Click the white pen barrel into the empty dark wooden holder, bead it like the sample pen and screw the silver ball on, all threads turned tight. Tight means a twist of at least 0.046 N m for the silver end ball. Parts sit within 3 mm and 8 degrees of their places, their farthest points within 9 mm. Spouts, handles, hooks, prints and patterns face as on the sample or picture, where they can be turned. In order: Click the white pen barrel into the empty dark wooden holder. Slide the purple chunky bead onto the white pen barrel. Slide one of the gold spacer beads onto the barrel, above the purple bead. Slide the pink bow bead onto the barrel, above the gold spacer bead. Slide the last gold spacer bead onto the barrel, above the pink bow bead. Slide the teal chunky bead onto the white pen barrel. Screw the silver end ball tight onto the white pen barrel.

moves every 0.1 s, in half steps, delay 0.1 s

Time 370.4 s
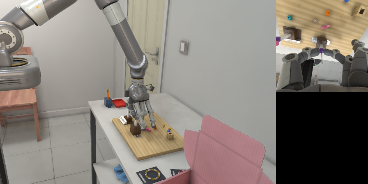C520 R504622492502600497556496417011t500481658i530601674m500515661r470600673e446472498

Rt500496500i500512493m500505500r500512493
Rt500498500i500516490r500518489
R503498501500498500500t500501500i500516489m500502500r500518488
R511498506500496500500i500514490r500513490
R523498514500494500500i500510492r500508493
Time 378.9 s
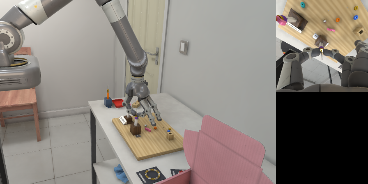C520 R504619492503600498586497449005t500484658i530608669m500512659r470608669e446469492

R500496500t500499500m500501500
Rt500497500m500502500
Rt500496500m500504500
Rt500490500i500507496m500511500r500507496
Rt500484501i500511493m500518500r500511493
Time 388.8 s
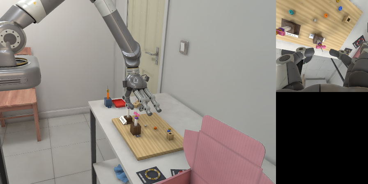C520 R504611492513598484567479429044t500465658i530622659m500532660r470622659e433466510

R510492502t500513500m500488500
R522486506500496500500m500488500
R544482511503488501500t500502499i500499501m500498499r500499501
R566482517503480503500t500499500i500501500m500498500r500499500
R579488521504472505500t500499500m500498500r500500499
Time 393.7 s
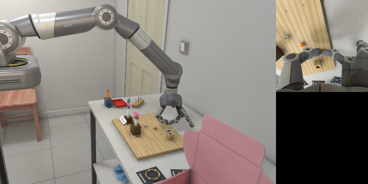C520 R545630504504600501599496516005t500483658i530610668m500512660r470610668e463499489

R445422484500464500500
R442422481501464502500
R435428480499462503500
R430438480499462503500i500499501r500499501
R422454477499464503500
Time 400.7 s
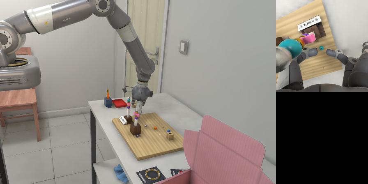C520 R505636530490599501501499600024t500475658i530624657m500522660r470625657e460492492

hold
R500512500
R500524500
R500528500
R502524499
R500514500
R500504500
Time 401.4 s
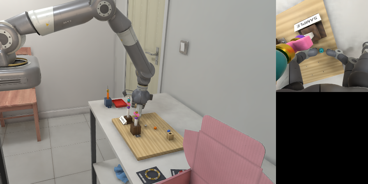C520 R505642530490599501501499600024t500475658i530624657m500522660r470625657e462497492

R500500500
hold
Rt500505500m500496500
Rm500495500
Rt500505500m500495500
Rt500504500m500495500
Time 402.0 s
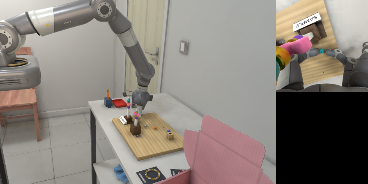C520 R505643530490599501501499600016t500479658i530624657m500518660r470625657e462497492

Rt500503500m500495500
Rt500503500m500495500
Rt500499500m500499500
Rt500501498i500498502m500497498r500498502
R500498500t500502498i500495505m500496497r500493506
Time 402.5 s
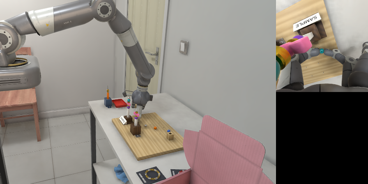C520 R505642530490599501501499600011t500481659i530624657m500515661r470625657e462497493

R500486500500502500500i500493506
R501470497500504500500t500503498i500492506m500495498r500492506
R501448487500506500500t500503499i500492506r500492506
R498430475501510502500i500492506r500492506
R499416461501512502500i500492505r500492505
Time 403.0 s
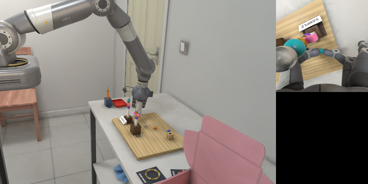C520 R505634528490600501504499600009t500481658i530615665m500514660r470614665e460492491

R498410451500512500500i500492505r500492505
R498408444500514500500i500493505r500493505
R498412440499514503500i500492504r500492504
R500424428499514503500
R499442416499514503500i500498501r500498501
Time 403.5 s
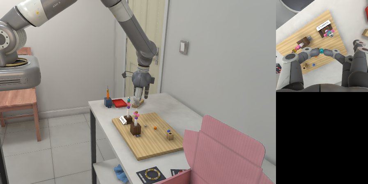C520 R505608511491600503518498598009t500481658i530601673m500514660r470601673e450469477

R497466412499512503500i500499501r500499501
R497488418501510502500
R499502442500508500500
R499504463
R499502483498502501500
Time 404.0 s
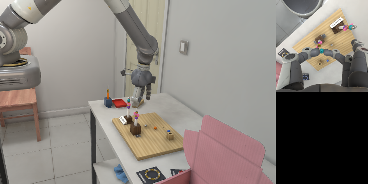C520 R504604493491599504527498596009t500481658i530600674m500514660r470600674e446464468

hold
hold
hold
R500500500
hold
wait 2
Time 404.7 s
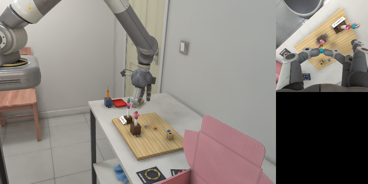C520 R504604492490599504527499596009t500481658i530600674m500514660r470600674e446464468

R498504501
R498510501
R498512501
R500512500
R500510500
R500510500
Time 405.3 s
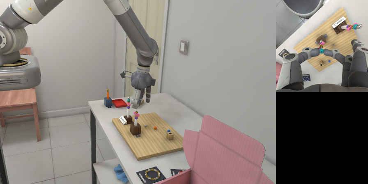C520 R504607492490599504527499596009t500481658i530600674m500514660r470600674e447465468

R497510499
R497512499
R500512500
R500512500
R500510500
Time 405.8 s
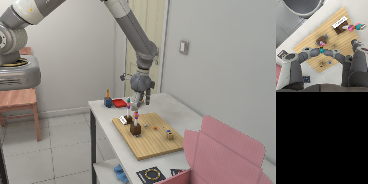C520 R504610492490599504527499596009t500481658i530600674m500514660r470600674e449467468

R500510500
R500510500
R500508500
R500504500
hold
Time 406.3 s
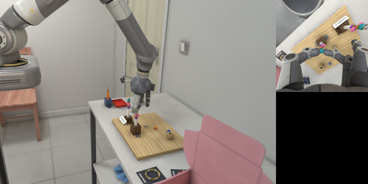C520 R504612492490599504527499596009t500481658i530600674m500514660r470600674e450468468

hold
Rt500502499m500497499
R499498498t500501500m500499500
Rt500499500m500501500
R500496500t500497500m500503500
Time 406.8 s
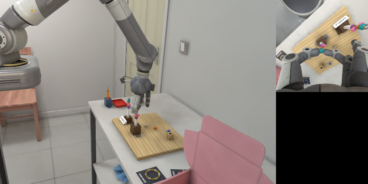C520 R504612492490599504527499596010t500481658i530600674m500515660r470600674e450468468

Rt500495500m500504500
Rt500494500i500506497m500506499r500506497
Rt500497500i500515491m500505500r500515491
Ri500516490r500516490
R500498500i500516488r500513491
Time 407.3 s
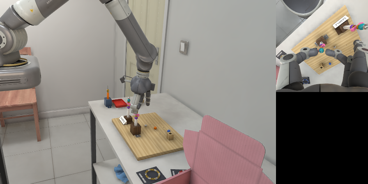C520 R504612492490599504527499596022t500476658i530612667m500521660r470612667e450468468

R500486500i500509493r500509493
R502474506i500505496r500506495
R517466525498494496500i500508493r500505495
R536472548497486493500i500505496r500505496
R546510561496480491500i500503497r500505496
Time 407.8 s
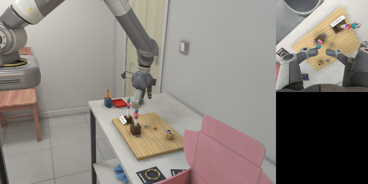C520 R507606496492600503524499597022t500476658i530623659m500521660r470620661e448466469

R546552561497478488500i500501499
R538584549498484490500
R525596533499492492500i500501499
R513596520500496496500
R508588509
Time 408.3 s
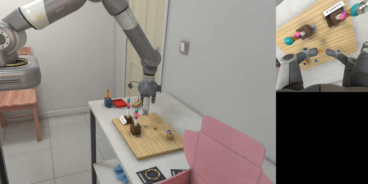C520 R517626509499600500510500600022t500476658i530624657m500521660r470625657e458483481

R503566503
R500542500
R500518500
hold
hold
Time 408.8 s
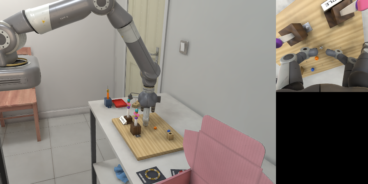C520 R517637510500600500510500600022t500476658i530625657m500521660r470625657e462491482

hold
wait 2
R500510500
R501522497
R501528497
R500526500
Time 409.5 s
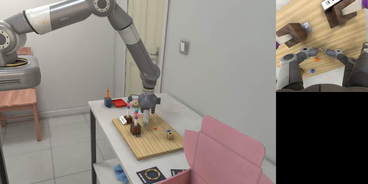C520 R518640509500600500510500600022t500476658i530625657m500521660r470625657e463492483

R500516500
R500504500
hold
hold
Rt500504500m500496500
Rt500505500m500495500
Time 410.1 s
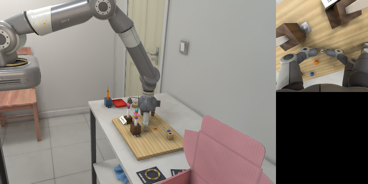C520 R517643509500600500510500600021t500477658i530625657m500521660r470625657e464495483

Rt500505500m500495500
Rt500504500m500495500
Rt500503500m500495500
Rt500503500m500495500
Rt500504500m500495500
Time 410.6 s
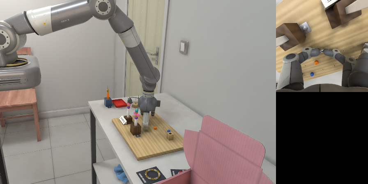C520 R517643509500600500510500600009t500482658i530625657m500514660r470625657e464495483

Rt500500499m500499499r500499501
Rt500501498i500495504m500496497r500495504
Rt500501498i500493506r500493506
R500498500t500503498i500493506m500494497r500493506
R500488500i500492506m500495498r500492506
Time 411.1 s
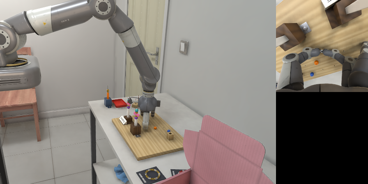C520 R517642509500600500510500600007t500482657i530619662m500513659r470619662e463495483

R500476500i500492506r500492506
R500456500i500492506r500492506
R499438498i500492505r500492505
R495422493i500492505r500493505
R490412487
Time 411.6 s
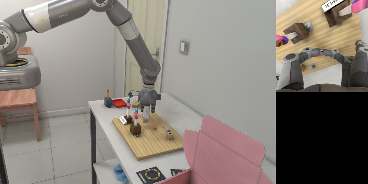C520 R517629509500600500510500600006t500482657i530607670m500512660r470608670e459484481

R486408482i500494503r500495503
R482410477500502500500i500495503r500499501
R473418468500506500500
R465430459499510503500
R462458451499510503500i500498501r500503498
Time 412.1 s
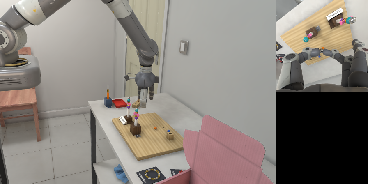C520 R511606501501600500514500599006t500482657i530601674m500512660r470606672e447465474

R461484449501508502500r500504497
R470500461501506502500
R481504476r500501499
R492504491498502501500r500498501
hold
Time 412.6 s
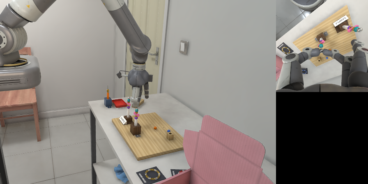C520 R504604492500600501519499598006t500482657i530600674m500512660r470608670e443460470

R500500500r500496502
hold
Rr500496502
Rr500496502
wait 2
R500502500
R500506500
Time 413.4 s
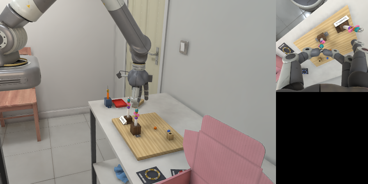C520 R504604492500600500519500598006t500482657i530600674m500512660r470601673e443460470

R502510499
R502510499
R502512499
R500512500
R500512500
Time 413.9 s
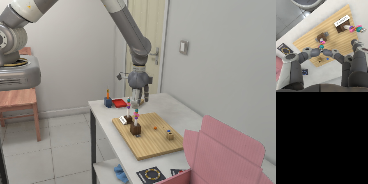C520 R504607492500600500519500598006t500482657i530600674m500512660r470601673e445462470

R500510500
R500506500
hold
hold
R500500500500542500500
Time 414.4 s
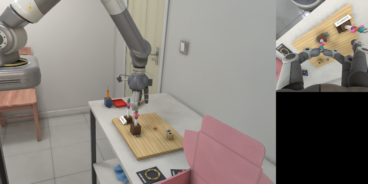C520 R504609492500600500519500598006t500482657i530600674m500512660r470601673e445463470

R500500500500584500500
R500500500500600500500
R500500500500600500500
R502500499500598500500
R502500499500598500500
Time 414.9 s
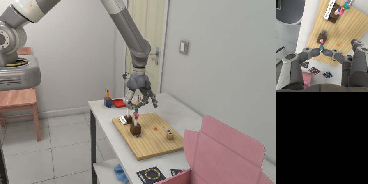C520 R504609492500600500578500563006t500482657i530600674m500512660r470601673e444462478

R500500500500598500500
R499500498500598500500
R499500498500600500500
R500500500500600500500
R498500501500598500500
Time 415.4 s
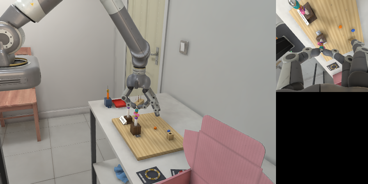C520 R504609492500600500593500464006t500482657i530600674m500512660r470601673e441463491

R497500499500598500500
R499500498500598500500
R500500500500598500500
R500500500500598500500
R498500501500600500500
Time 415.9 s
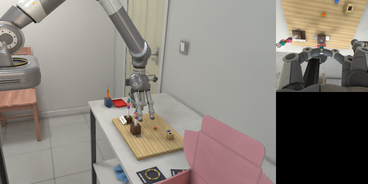C520 R504609492500600500525500403006t500482657i530600674m500512660r470601673e439466502

R498500501500600500500
R498500501500598500500
R500500500500598500500
R500500500498598501500
R500500500498600501500
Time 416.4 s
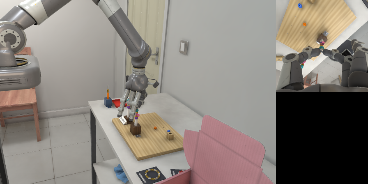C520 R504609492500600500435500424006t500482658i530600674m500512660r470601673e435472515

R498500501500598500500
R498500501500598500500
R500500500500592500500
R501500502500556500500
R500500500500518500500
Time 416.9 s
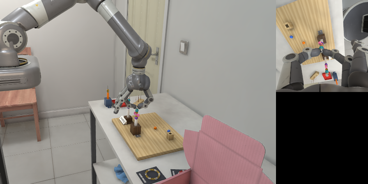C520 R504609492500600500400500503006t500482658i530600674m500512660r470601673e432480526

R499500498500502500500
hold
hold
R500498500500496500500t500502499m500497498r500499500
R499498498500492500500t500501500m500499500
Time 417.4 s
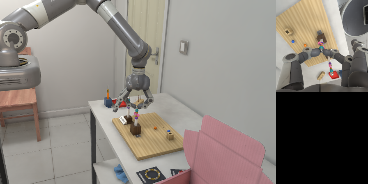C520 R504609492500600500400500505006t500482658i530600674m500512660r470601673e432480526

R499496498500480500500t500499500m500501500r500501500
R500496500500462500500t500497500m500502500r500501500
R500498500500436500500m500503500e507470466
R499498498500412500500
R499498498500400500500t500499500i500510494m500503500r500509494
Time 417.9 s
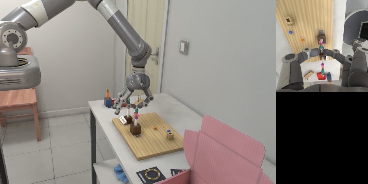C520 R503608492500600500406500466011t500480658i530600674m500515660r470602673e433476521

R500500500500400500500t500501500i500516490r500515490
R502500499500400500500t500501500i500516490r500516489
R502500499500400500500i500515489m500501500r500513491
R502498499502400499500i500511492r500510493
R500498500502400499500i500508493r500507495
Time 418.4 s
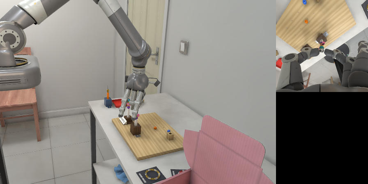C520 R504608492500600500474500403013t500480658i530618662m500517660r470619662e437469509

R500500500500400500500
R500500500500402500500i500502498
R500500500500402500500r500501499
R502500499500400500500
R501500502500400500500
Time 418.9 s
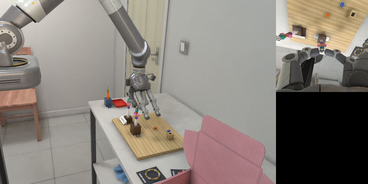C520 R504608492500600500572500430013t500480658i530624657m500517660r470624657e440464494

R501500502500400500500
R500498500500402500500
R500498500500402500500
R500500500500400500500
R500500500500400500500
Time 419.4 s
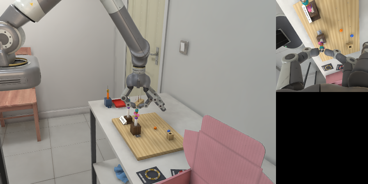C520 R504608492500600500598500519013t500480658i530624657m500517660r470624657e442462483

R498500501500400500500
R498500501500400500500
R498500501500402500500
R500500500500408500500
R500500500500444500500
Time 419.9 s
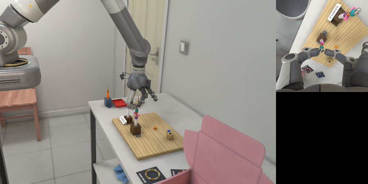C520 R504608492501600500542499591013t500480658i530624657m500517660r470624657e444462473

R500500500500482500500
hold
hold
Rt500504500m500496500
Rt500505500m500495500
Rm500495500
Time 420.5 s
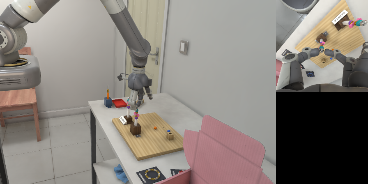C520 R504608492500600500535499594011t500482658i530624657m500516660r470624657e445462472

Rt500504500m500495500
Rt500500499m500498499
Rt500502498i500496504m500494496r500497503
Rt500504496i500493506m500491494r500493506
Rt500505497i500493506r500493506
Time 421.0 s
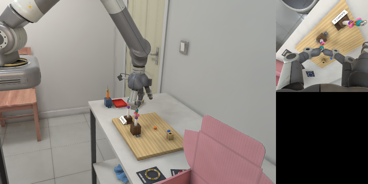C520 R504608492500600500535499594007t500483658i530622659m500513660r470622659e445462472

R500500500500506500500t500506497i500492506m500490495r500492506
R500500500501544502500i500492506r500492506
R500500500501584502500i500492506r500492506
R502502499498600501500i500492505r500492505
R502502499498604501500i500492505r500492505
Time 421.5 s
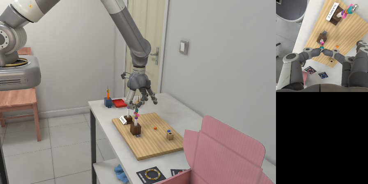C520 R504608492500600500577500564007t500483658i530610668m500513660r470610668e444462477

R500502500500604500500i500492505r500493504
R499502498500604500500i500492505r500492504
R499502498500604500500i500493504r500493504
R500502500500602500500r500494503
R499502498500602500500r500494503
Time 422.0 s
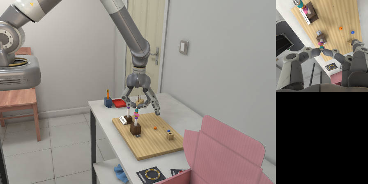C520 R504608492500600500595500470007t500483658i530600675m500513660r470600674e442463488

R499502498500604500500
R499502498500604500500i500498501
R498502501500602500500
R498502501498602501500
R497502499498602501500
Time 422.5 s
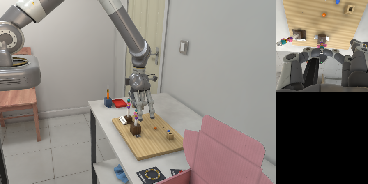C520 R504608492500600500526500404007t500483658i530598675m500513660r470596676e439465500

R498502501500602500500
R498502501500604500500
R497502499500604500500
R498502501500602500500
R498502501500602500500
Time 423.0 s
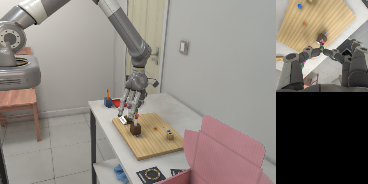C520 R504608492500600501433501425007t500483658i530598676m500513660r470596676e436471513

R498502501498602501500
R500502500498604501500
R501502502500604500500
R500502500500602500500
R500502500500594500500
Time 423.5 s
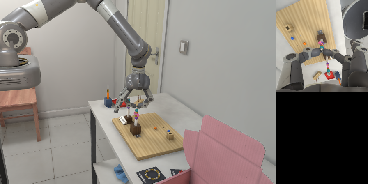C520 R503608492500600500401500515006t500483658i530598676m500513660r470596676e432480526

R500502500500558500500
R498502501500520500500
hold
hold
hold
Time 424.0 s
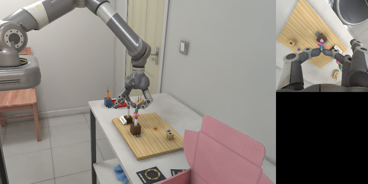C520 R503608492501600500409500540006t500483658i530598676m500513660r470596676e431483530

R500502500501496502500t500504498m500493497
R500502500501490502500t500501499m500498499
R500502500500476500500t500499500m500501500
R499502498500462500500t500497500m500503500
R499502498500436500500t500496500m500504500
R501500497500412500500
